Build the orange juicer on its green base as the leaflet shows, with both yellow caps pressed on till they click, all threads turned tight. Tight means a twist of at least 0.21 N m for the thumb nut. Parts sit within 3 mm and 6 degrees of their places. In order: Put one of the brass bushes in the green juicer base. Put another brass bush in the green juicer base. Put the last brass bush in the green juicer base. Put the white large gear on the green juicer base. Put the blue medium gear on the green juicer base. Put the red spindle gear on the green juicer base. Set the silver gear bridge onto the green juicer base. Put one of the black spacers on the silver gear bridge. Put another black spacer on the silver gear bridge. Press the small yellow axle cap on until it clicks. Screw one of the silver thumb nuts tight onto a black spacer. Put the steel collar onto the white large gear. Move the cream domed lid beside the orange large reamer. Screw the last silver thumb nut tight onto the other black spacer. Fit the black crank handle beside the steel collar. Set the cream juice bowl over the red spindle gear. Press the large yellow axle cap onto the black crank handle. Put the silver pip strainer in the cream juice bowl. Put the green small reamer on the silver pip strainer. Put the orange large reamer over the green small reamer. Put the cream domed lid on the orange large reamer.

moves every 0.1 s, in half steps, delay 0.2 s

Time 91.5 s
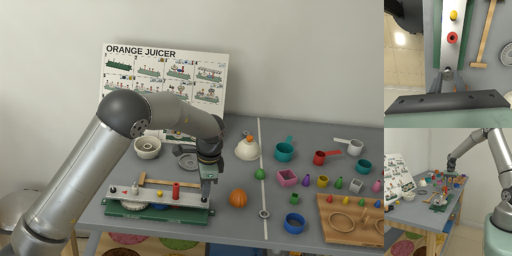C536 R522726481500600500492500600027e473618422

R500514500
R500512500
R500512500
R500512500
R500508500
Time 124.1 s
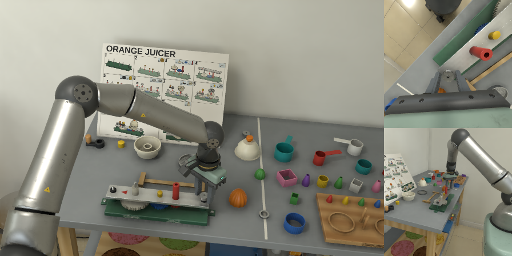C536 R521732481500600500428500569037e441635462

R500460500
R502454499500498500500
R509466500500490500500
R522486499500478500507
R539498500500456500500
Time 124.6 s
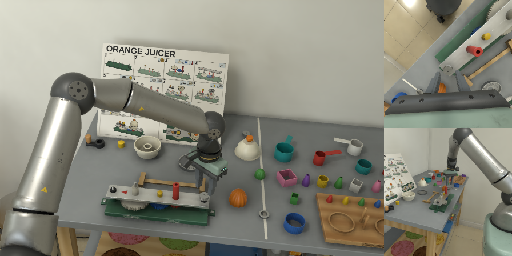C536 R522723481500600500427500568037e440632460

R557500496500434500500
R573500496500418500500e568518490
R582500497500408500500
R584504498500404500500
R588512496500402500500
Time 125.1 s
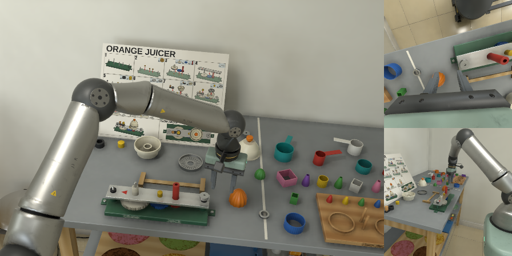C536 R537722480500600500401500517044e452633457

R586534497500402500500
R583556496502404499500
R575572497502412499500
R565576498502426499500
R546560499502448499500
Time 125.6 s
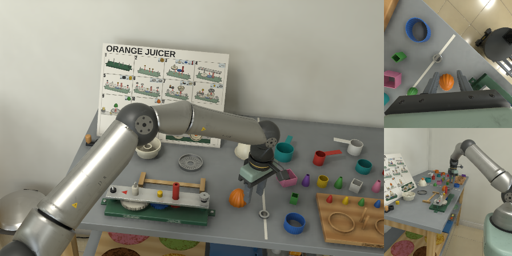C536 R560731480500600500428500431044e476645451

R526538499501468497500
R512518501499486498500
R503506501500496500500
hold
hold
